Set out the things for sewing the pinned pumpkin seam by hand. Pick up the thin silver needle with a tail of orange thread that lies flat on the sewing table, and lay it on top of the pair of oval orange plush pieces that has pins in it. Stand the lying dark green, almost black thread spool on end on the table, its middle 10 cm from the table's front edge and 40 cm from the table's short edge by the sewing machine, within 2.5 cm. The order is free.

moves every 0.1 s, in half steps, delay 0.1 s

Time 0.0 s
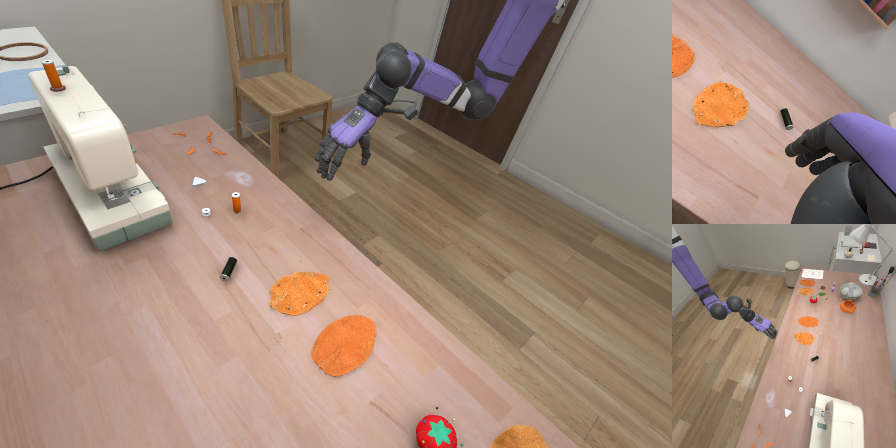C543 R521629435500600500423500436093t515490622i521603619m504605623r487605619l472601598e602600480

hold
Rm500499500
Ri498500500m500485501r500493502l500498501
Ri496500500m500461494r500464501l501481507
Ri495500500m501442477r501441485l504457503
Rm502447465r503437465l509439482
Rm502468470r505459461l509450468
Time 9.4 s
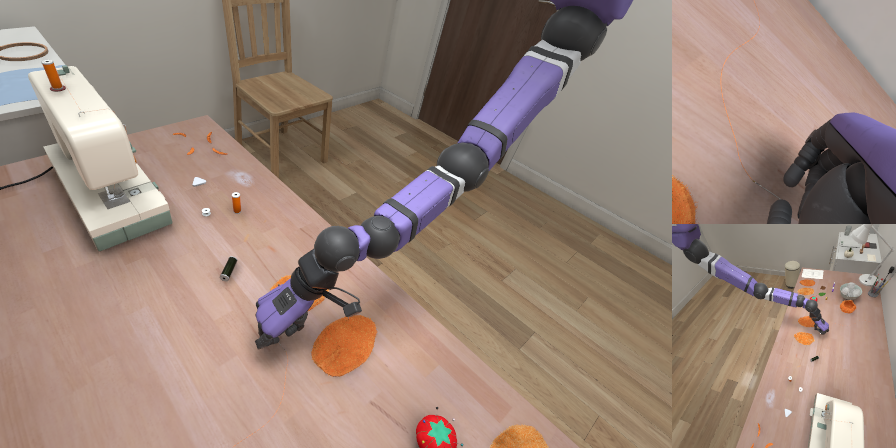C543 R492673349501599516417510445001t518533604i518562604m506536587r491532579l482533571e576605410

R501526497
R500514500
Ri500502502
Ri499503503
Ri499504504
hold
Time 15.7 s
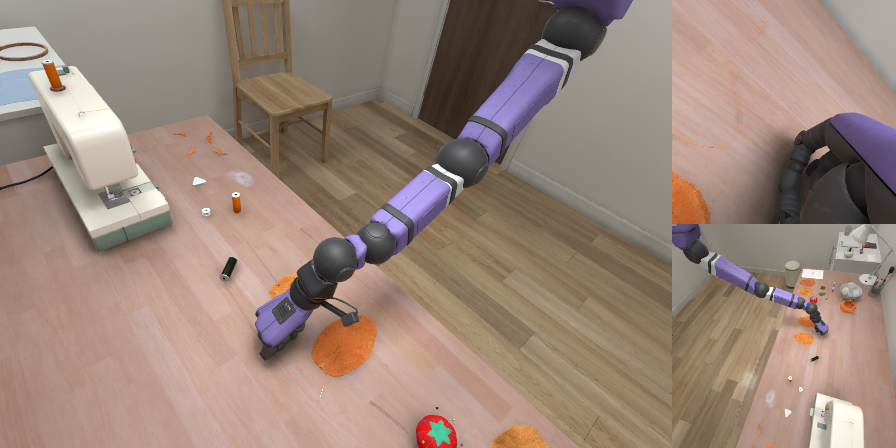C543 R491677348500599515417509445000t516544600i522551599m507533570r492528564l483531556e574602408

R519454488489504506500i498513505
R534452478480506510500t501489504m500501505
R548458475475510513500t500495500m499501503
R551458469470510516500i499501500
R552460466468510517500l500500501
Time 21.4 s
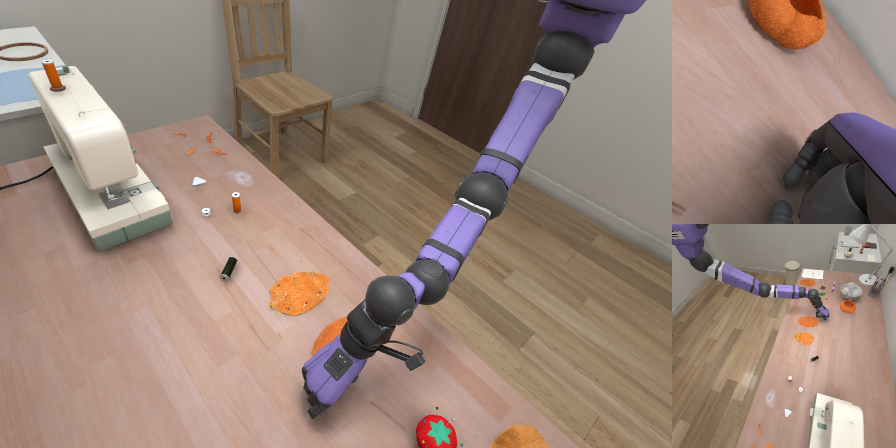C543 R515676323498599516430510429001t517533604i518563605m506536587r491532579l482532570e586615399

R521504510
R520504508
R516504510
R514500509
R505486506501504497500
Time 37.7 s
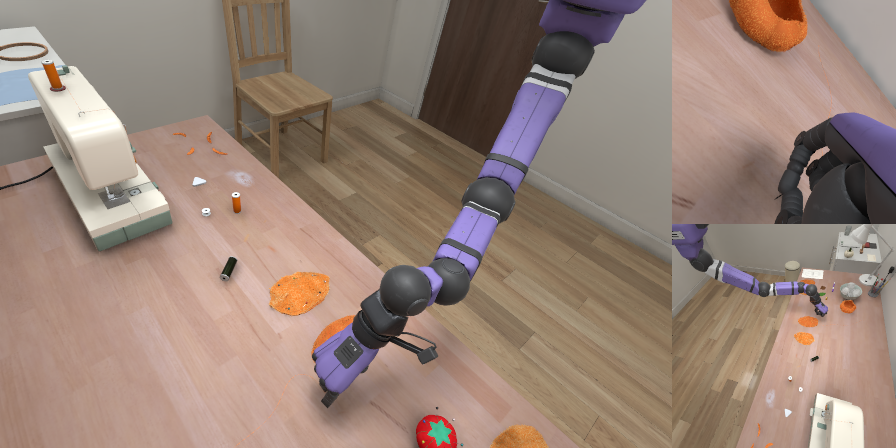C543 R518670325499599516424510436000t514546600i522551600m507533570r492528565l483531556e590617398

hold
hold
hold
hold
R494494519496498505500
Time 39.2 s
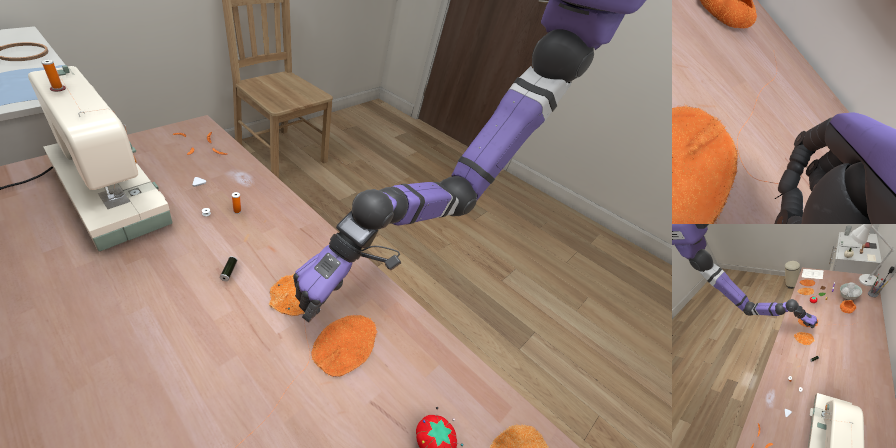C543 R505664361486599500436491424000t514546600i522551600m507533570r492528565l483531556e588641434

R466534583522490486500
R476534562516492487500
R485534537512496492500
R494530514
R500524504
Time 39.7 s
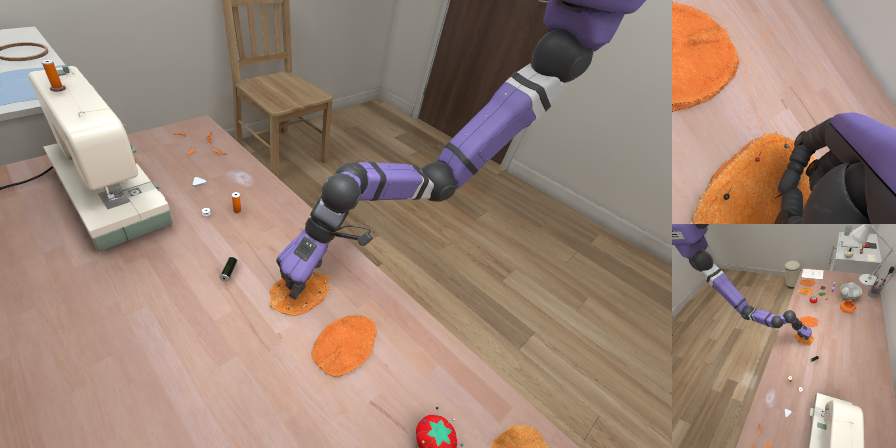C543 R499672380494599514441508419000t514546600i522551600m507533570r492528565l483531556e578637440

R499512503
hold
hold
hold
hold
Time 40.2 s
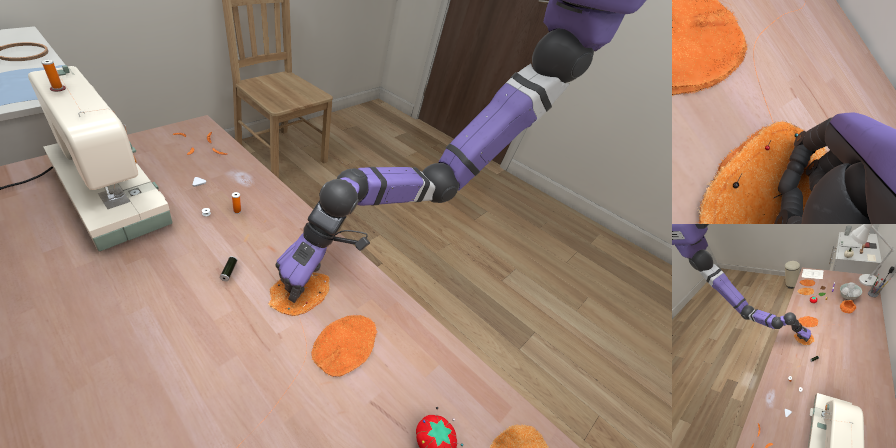C543 R499676381495599515442510419000t514546600i522551600m507533570r492528565l483531556e579637440

hold
hold
hold
R500498500t505505497i500494496m500501509r500501506l500501507
Rt503489503i498510504m499504517r499503513l499502514
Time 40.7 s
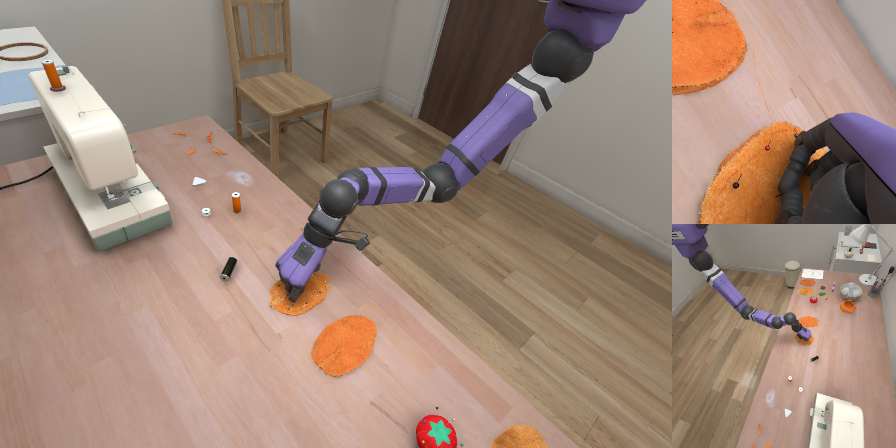C543 R499676381495599515441510419000t514546600i522551600m507533570r492528565l483531556e579637440

R499496498t503488504i498512505
R499494498
R500492500t501494502i498506502m500501503
R501492502
Rl500500501
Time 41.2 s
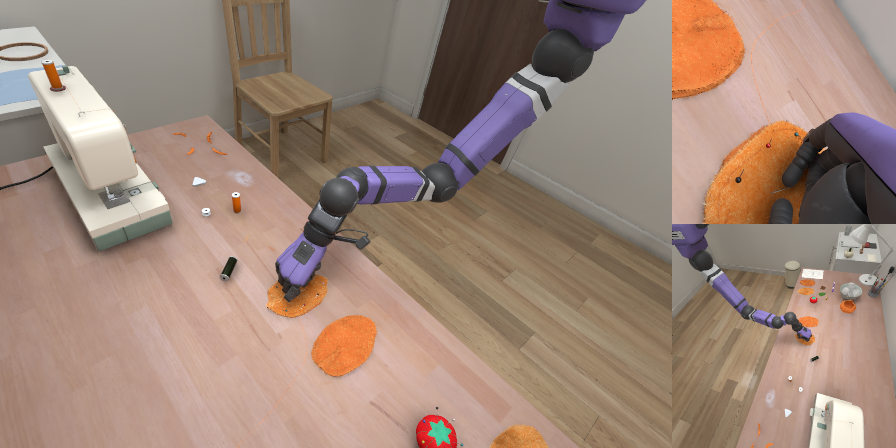C543 R499674380495599515442509419000t517534604i519562605m506536586r491532578l482532569e579637440

hold
hold
R500478500
R498458501499502498500
R483446506493510499500
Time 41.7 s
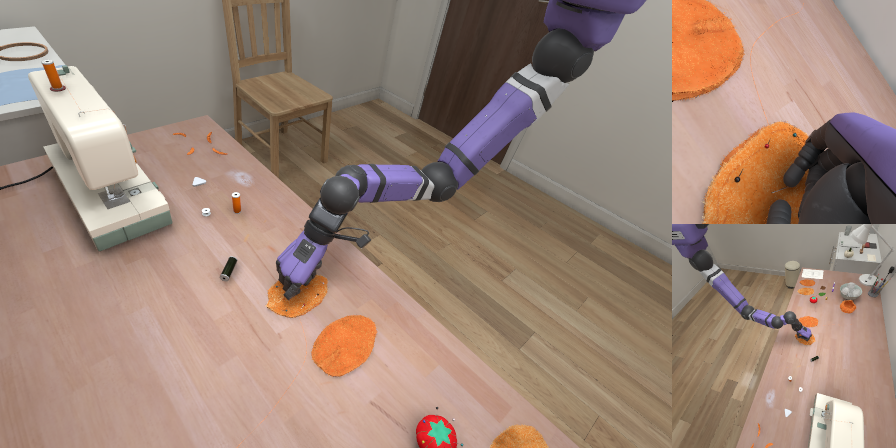C543 R499672380495599515442510419001t518533604i518563605m506536587r491532578l482532570e578636440

R473452514487520496500
R469464518484528495500
R464474518481530494500
R465478520481532494500
R462480522481532494500
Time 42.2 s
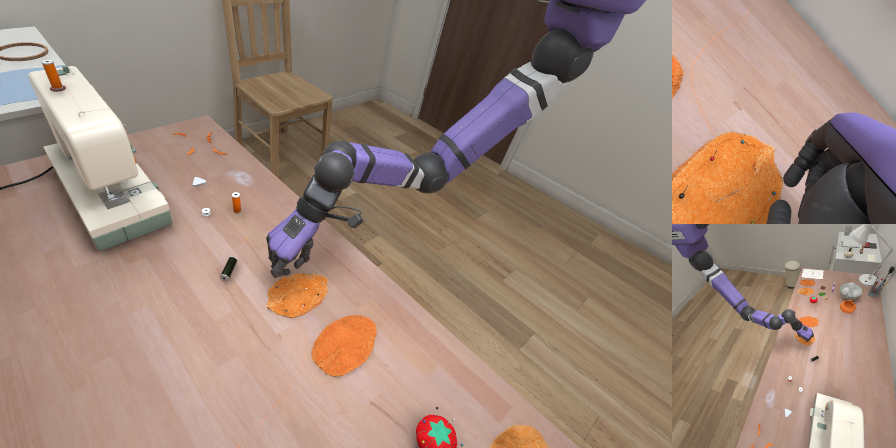C543 R493662383500600505428503431001t518533604i518563605m506536587r491532578l482532570e571632442

R464482521482532496500
R464484521482532496500
R465486523480532497500
R462488522480532497500
R463492524482532496500
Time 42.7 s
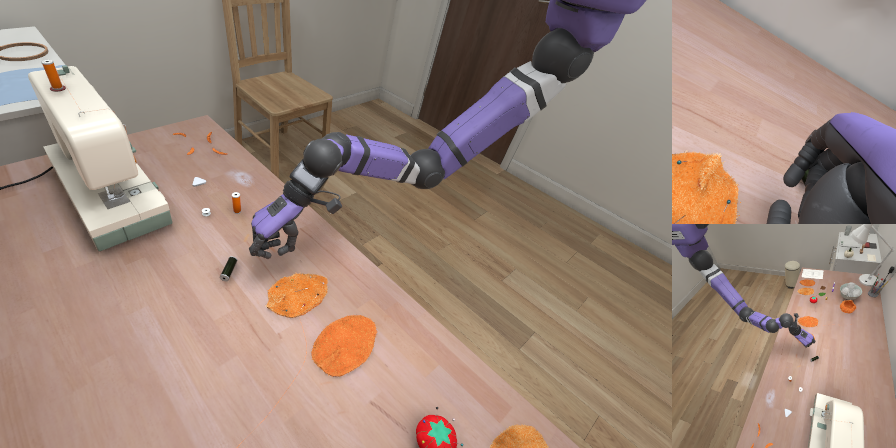C543 R483657388503599487411497455001t518533604i518563605m506536587r491532578l482532570e570631445

R462496522482532496500
R462500522482532496500
R462504522480532497500
R458506524480534497500
R458508524482534496500
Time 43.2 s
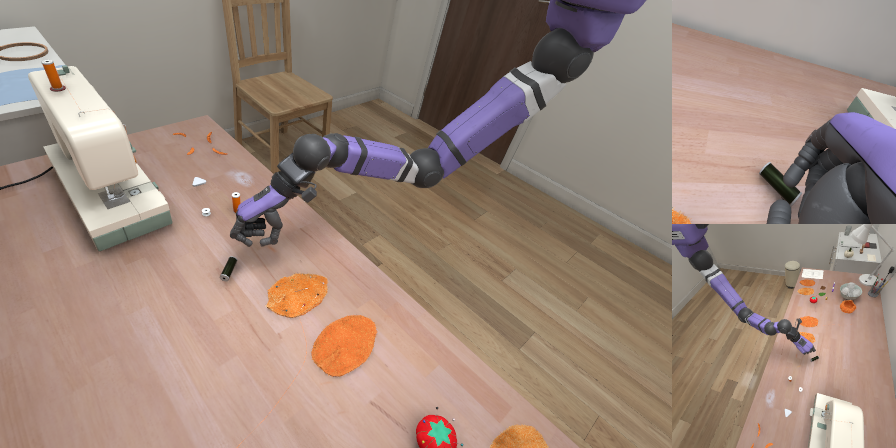C543 R473656393502595469402496483001t518533604i518563605m506536587r491532578l482532570e570632446

R458510524482532496500
R460510523483530498500
R470508520486524498500
R480506513490518498500
R488504506
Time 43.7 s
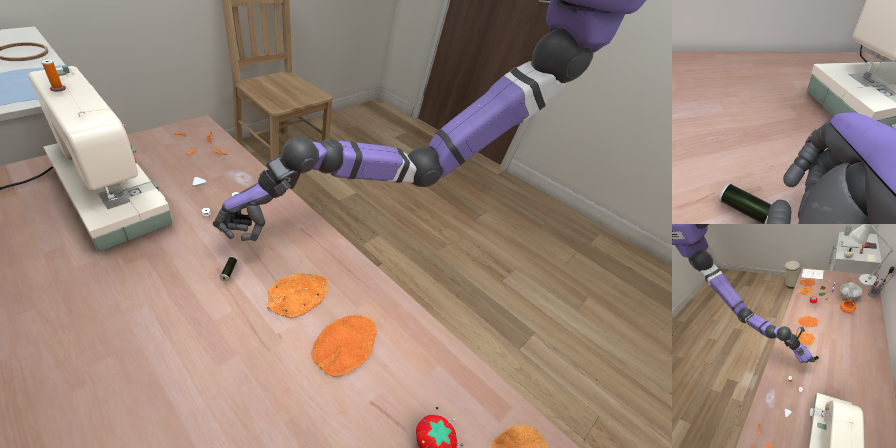C543 R462658399495589455401499510001t518533604i518563605m506536587r491532578l482532570e569631447

R496502502
hold
hold
hold
hold
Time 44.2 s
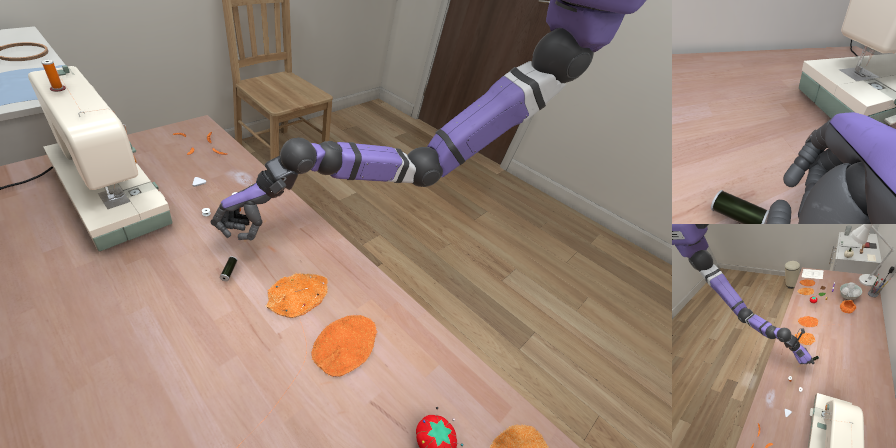C543 R461659399493588454401500514001t518533604i518563605m506536587r491532578l482532570e569631447

Rt500499501i500501502
Rt500492508i498510510
Rt501481515i497525515
Rt498467516i497533512
Rt497465510i499529505
Rt499475504
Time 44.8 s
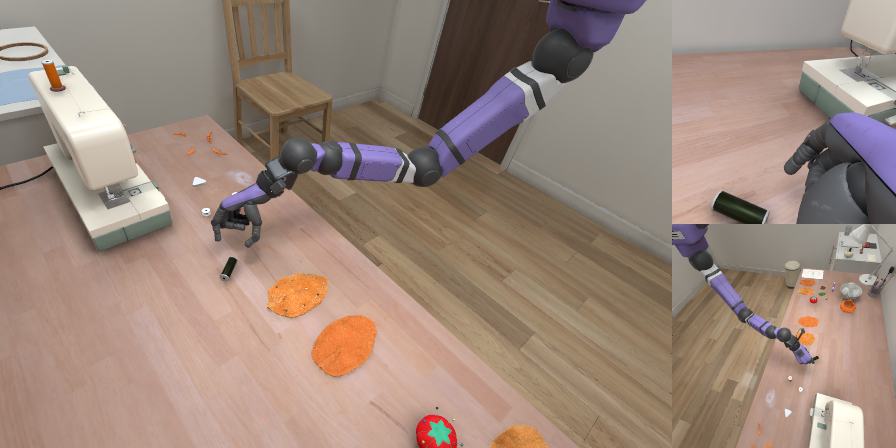C543 R461659399493588454401500514039t518510621i515590620m506536587r491532578l482532570e569631447

Rt501486500i501509498
Rt501495500
Rt498498500
R497504495500502500500t498509500i500493502
R493514486t498512500i499489504
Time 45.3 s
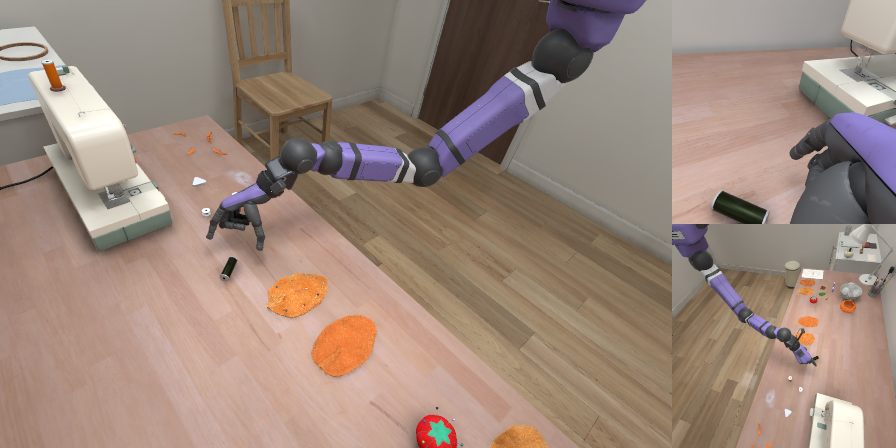C543 R461659399493588454401500514065t516490622i516604618m506536587r491532578l482532570e569631447

R490524476t499511500
R489528474500502500500t500510500
R491528478t500511500i500491502
R494526483t500510500i500489502
R496524488t500508499i500488501
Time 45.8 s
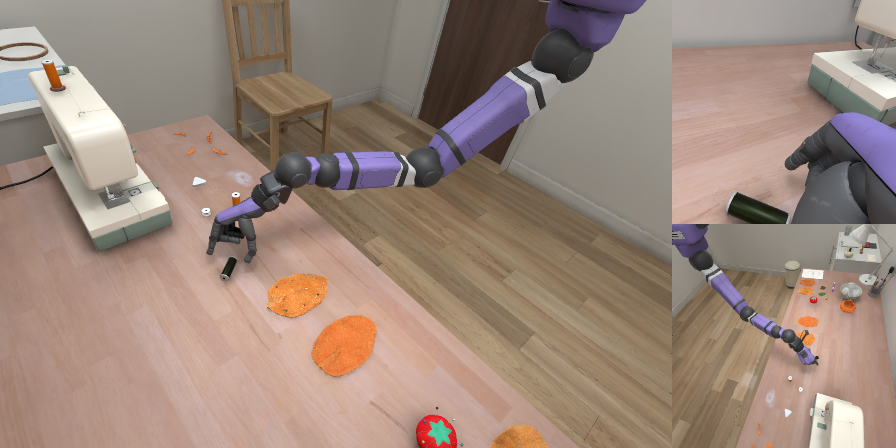C543 R458665394493588454401500516040t515508622i515589622m506536587r491532578l482532570e568629443

R500522491t500506500i500488501
R500520491i500491500
R499518494t500504500i500497500
R498512496t500505500i500501500
R499506498t500497500i500497500
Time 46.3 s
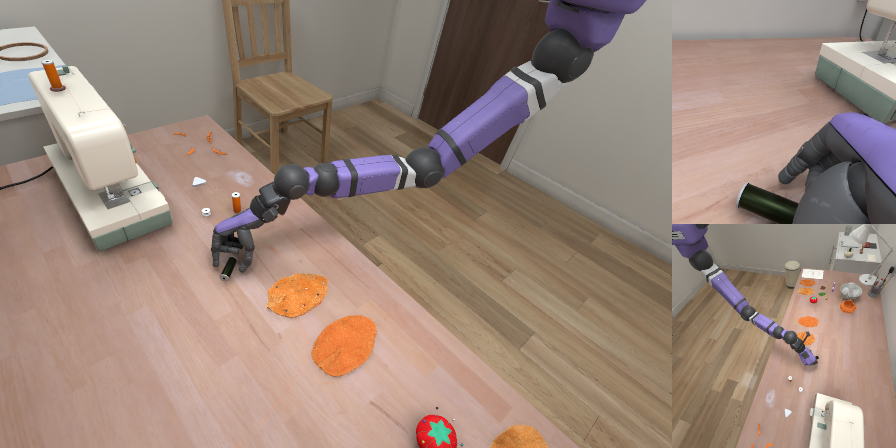C543 R458670392493588454401500516025t515516622i515576623m506536587r491532578l482532570e568628442

Rt500500499i500491499m500499498r500499498l501500499
Rt500502500i500499500m501500500r500499500l500500501
R500500500i500501500m500500501
Ri500498500m500501501
Rt500504500i500494500
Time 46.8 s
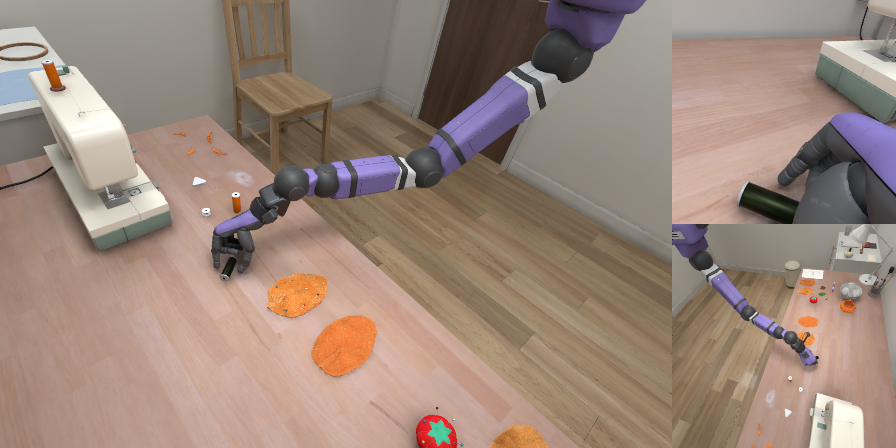C543 R458671392493588454401500516021t515519622i515574623m506536587r491531578l482532570e568628441

Rt500505500r500500499
Rt500505500i500495500
Rt500505500i500495500
Rt500505500i501495499
Rt500505500i501495499
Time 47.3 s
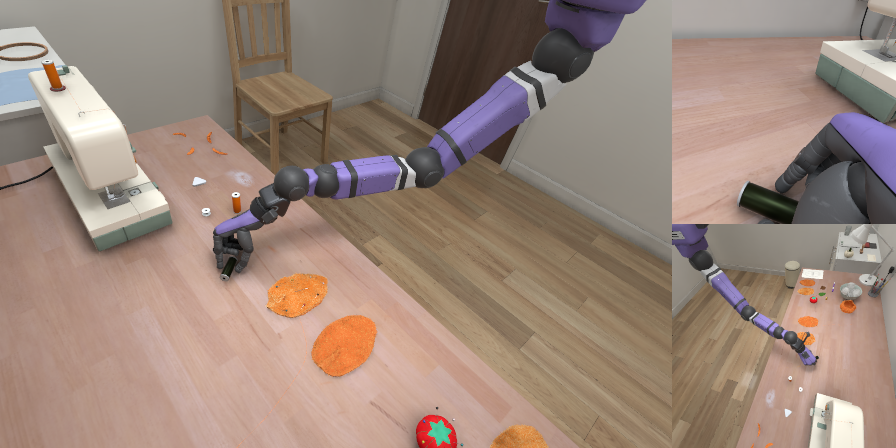C543 R458671392493588454401500516011t515525622i516565623m506537587r491531578l481532570e568628441

Rt499505500
Rt499505500i499502501
Rt500503499i499504501
Rt501507497i500498499m500499498r500500497l501500498
Rt501512496i501491498m500498496r500499496l502499496
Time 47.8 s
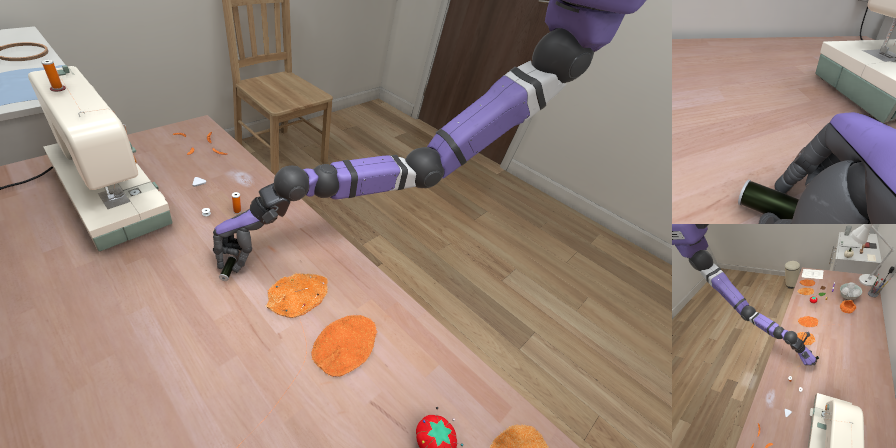C543 R458671392493588454401500516006t515530622i515565623m506537587r491531578l481532570e568628441

Rt501511496i501490498m500498496r500499496
Ri501490498m500498496r500499496l502500496
Rt501510497i502489498m500498496r500499496l502500496
Ri502488497m500498496r500499496
Rt501510497m500499496r500499496l501499496
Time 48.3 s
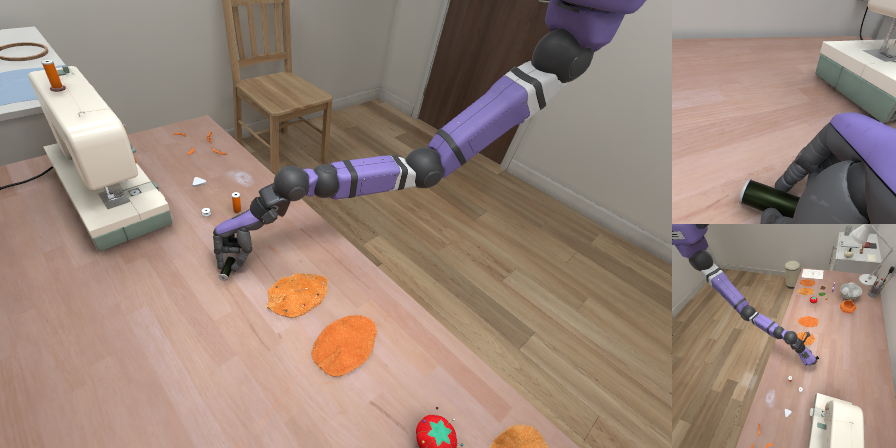C543 R458671392493588454401500516001t515533621i516564623m506534581r491530573l483531564e568628441

R500486500t501512497i502487497m500499496r500499496l500499496
R500462500503498501500t501513496m501499496r500499496
R499442507512494505500m501499496r500499496l500500497
R499432523522490507500m500499496r500499496
R498438539528486510500
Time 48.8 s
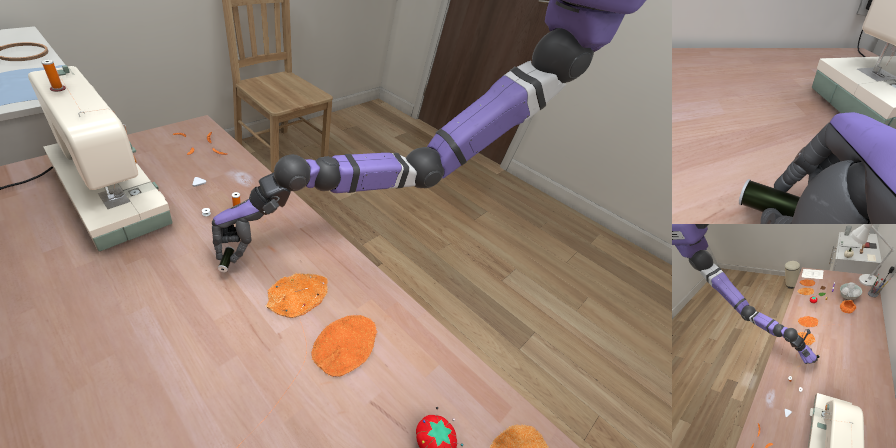C543 R458662393492591458401497513000t515533621i516564623m507532575r492528568l483530558e568628441

R495450552532484510500m500500497r500500497l500501499
R497462555535482511500
R497464555533482512500
R496468558533482512500t502512496m500500498r500501498
R497468560535482511500
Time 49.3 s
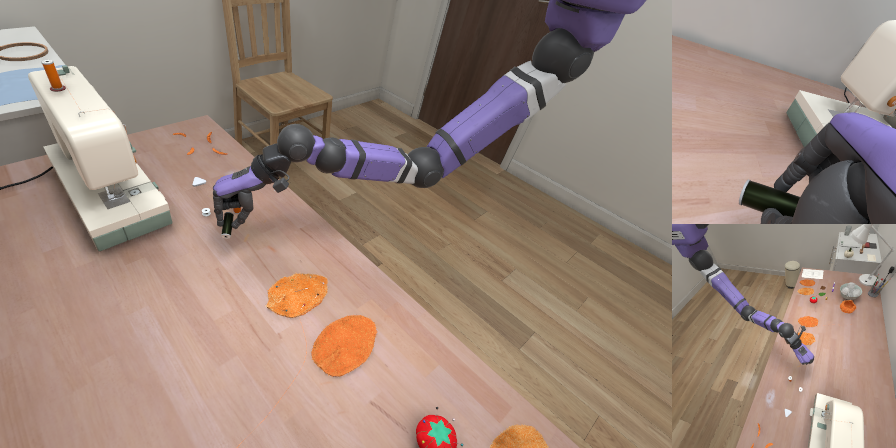C543 R457650407486598484401485496000t515533621i516564623m507532572r492528565l483531557e568628441

R497470560535482511500
R499474559535482511500
R498480562536484513500
R497484560536484513500
R497490560535482511500
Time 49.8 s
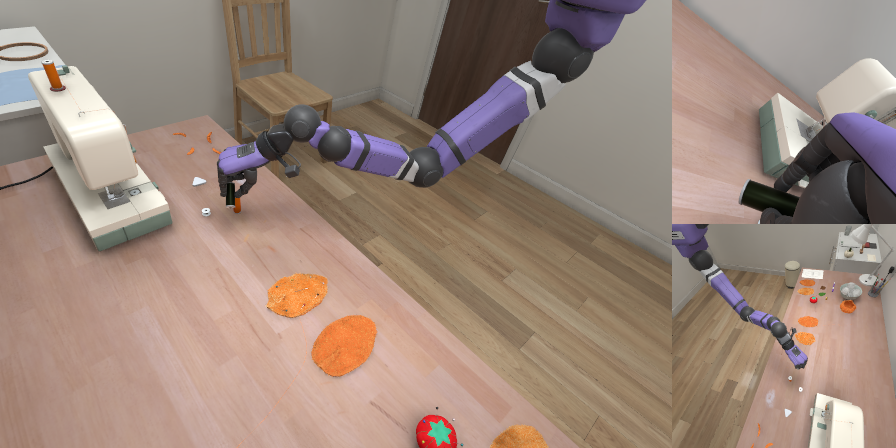C543 R456643424475596512406479474000t515533621i516564623m507532570r492529565l483531556e568629443

R496494563533482512500
R497502564533482512500
R499508564535484511500
R498514566536484513500
R498520566534482514500
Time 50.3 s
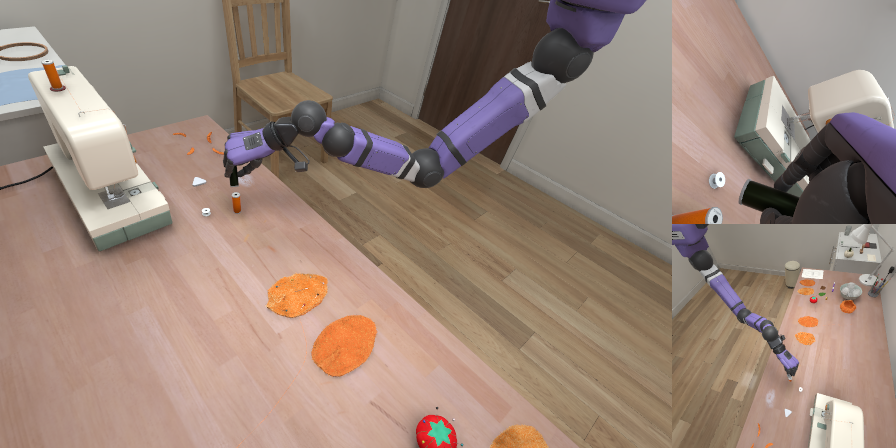C543 R454643442462586535414481453000t515533621i516564623m507532570r492529565l483531556e571633448

R498528571533482512500
R497534569533482512500
R497540569533482512500
R498542571533482512500
R498542571533482512500
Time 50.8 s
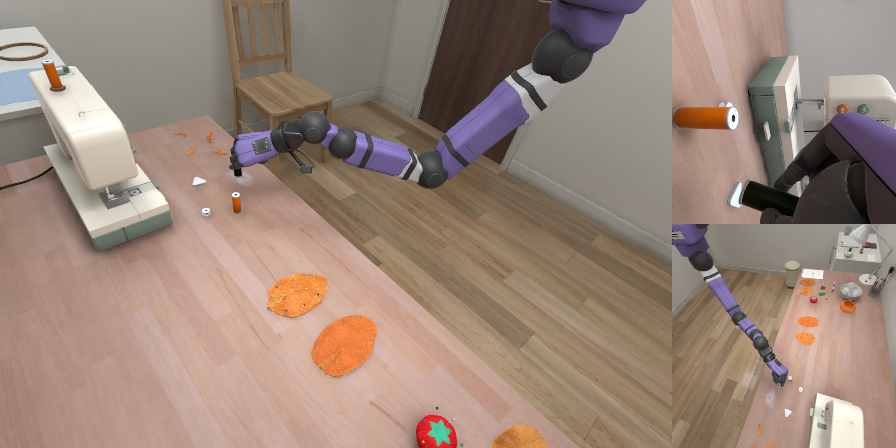C543 R453651460446567551425489435000t515533621i516564623m507532570r492529565l483531556e578640457

R497542569533482512500
R500546561529486512500
R498550544520490508500
R499548523512494505500
R498536510
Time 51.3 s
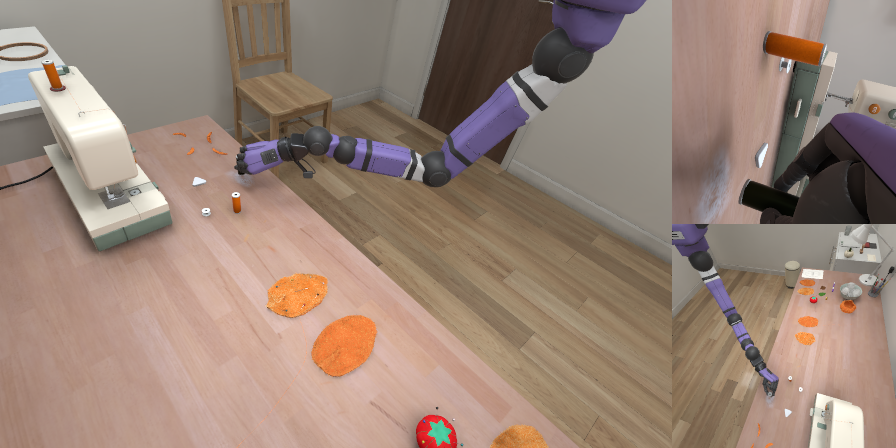C543 R452662475434548558434500425000t515533621i516564623m507532570r492529565l483531556e585644465

R501530502
R500528500
R500520500
R502514499
hold
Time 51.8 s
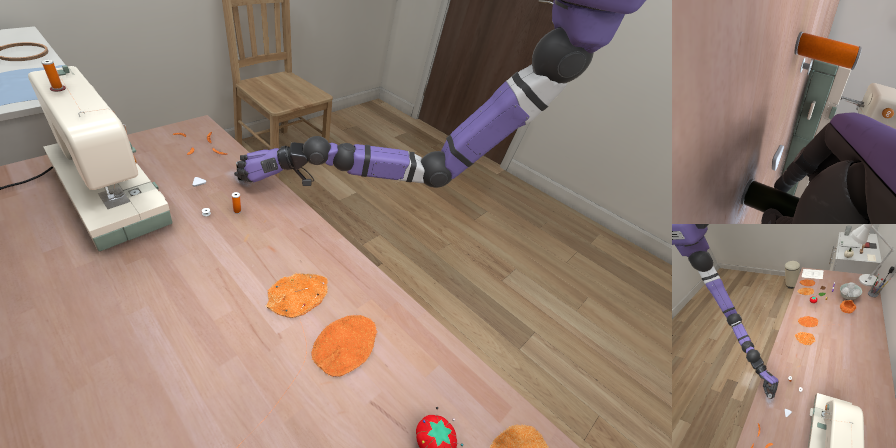C543 R452668476433546558434500424000t514533621i516564622m507532570r492529565l483531556e586644465

hold
Rt505512497r500500498
Rt503506499i501493499r500500499
Rt500501500i500501500r500500501
Rt500499499i500502500r500500501
R501506502t500498499i500503500
Rt501496499i500504500r500500499
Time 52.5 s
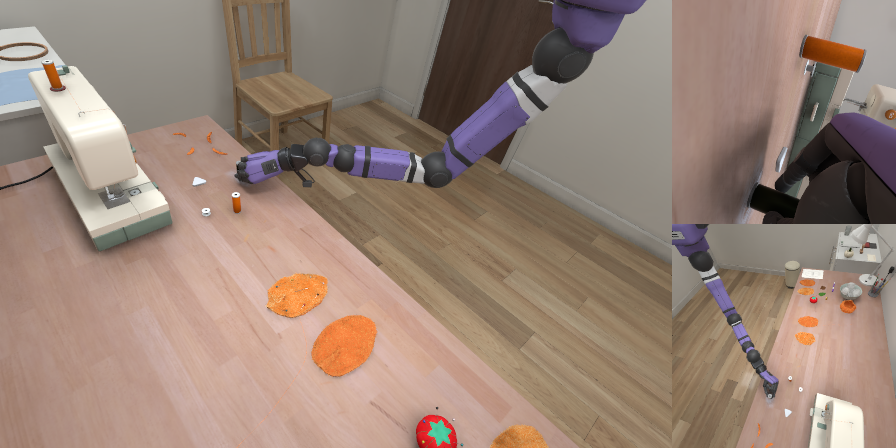C543 R452669476433547558434500424002t513532621i516565623m507532570r492529566l483531557e586645465

Rt501490500i500508500m500500503r500500503l500500502
Rt501487501i499510500m500499507r500501505l500500508
Rt501489501m499502510r500501506l500500505
Ri499505500m500502507l499501506
Ri500502500m500502505r499501503l500500503
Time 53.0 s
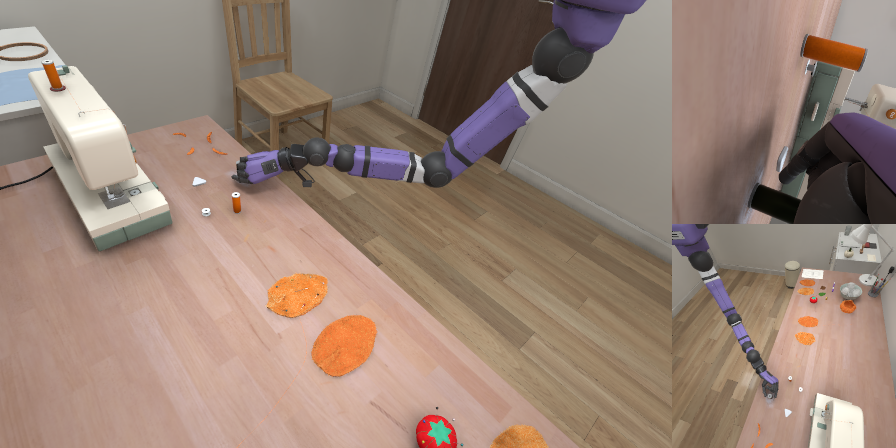C543 R452669476433547558434500425020t514519622i515576623m507532578r492529571l483531562e586645465

Rt501499500i500501500m500503505r499501503l500500506
Rm499503505l500500505
Rm499502504r500501503l500500504
Rm500501503r500501503l500501502
Rl500501502
Rm500500502l500501502
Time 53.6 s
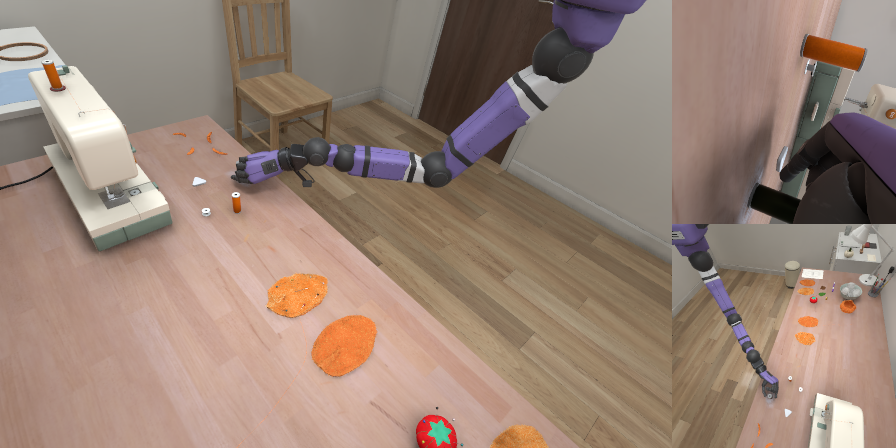C543 R452669476433547558434500425024t515517622i515577623m506536585r491531577l482532569e586644465

R506494495
R515484485
R527474477
R535464471497498499500
R535448471493498495500
R532430475486498491500
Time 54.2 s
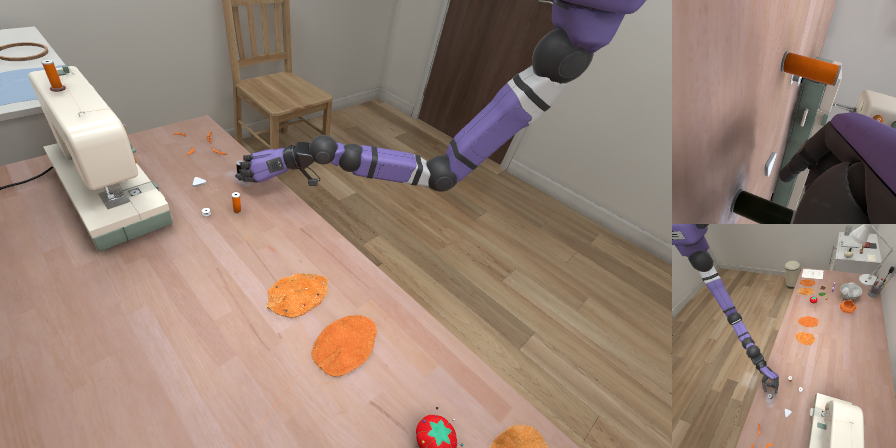C543 R457664472433548557435500424024t515517622i515577623m506536587r491531578l482532570e590647464

R524418476481496490500
R523412479478494489500
R519422485480496488500
R513440491486496489500
R509466495490498494500
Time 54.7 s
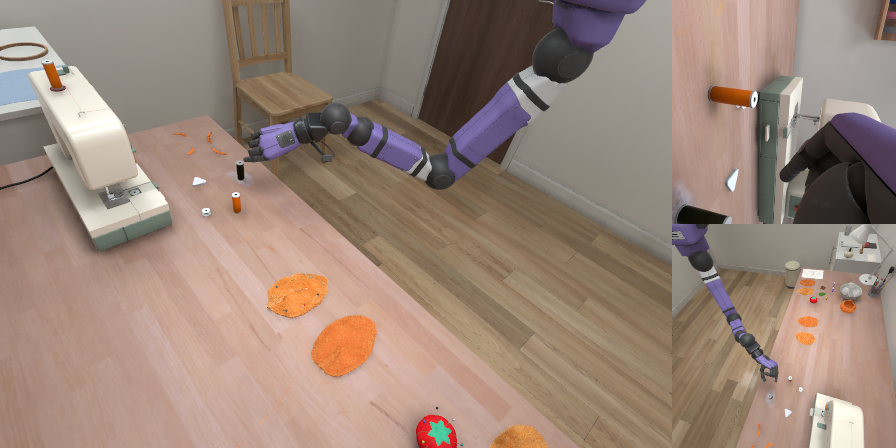C543 R464644465436561547437493422024t515517622i515577623m506536587r491531578l482532570e587645466

hold
R500498500
hold
hold
hold
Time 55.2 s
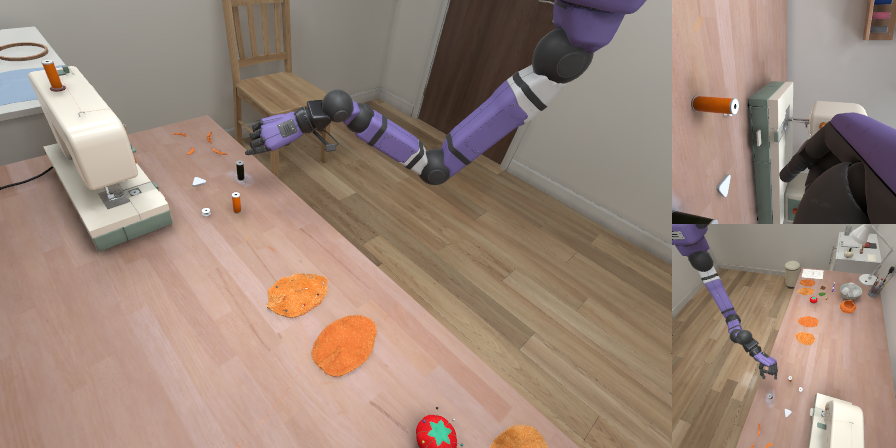C543 R465640465437565543438492422024t515517622i515577623m506536587r491531578l482532570e585644467

hold
hold
hold
hold
hold
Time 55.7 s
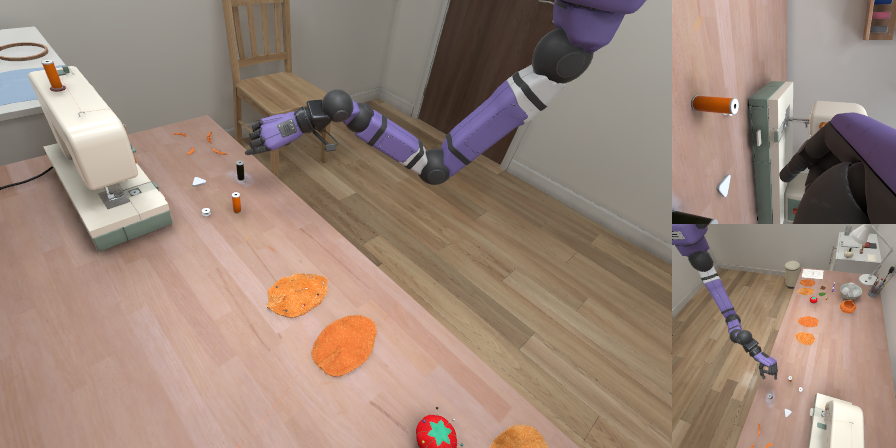C543 R465640465437565543438492422024t515517622i515577623m506536587r491531578l482532570e585644467

hold
hold
hold
hold
hold
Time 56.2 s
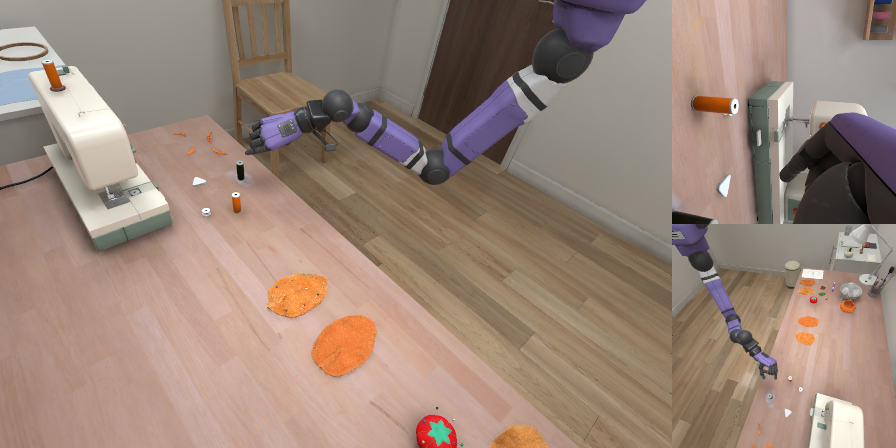C543 R465640465437565543438492422024t515517622i515577623m506536587r491531578l482532570e585644467

done
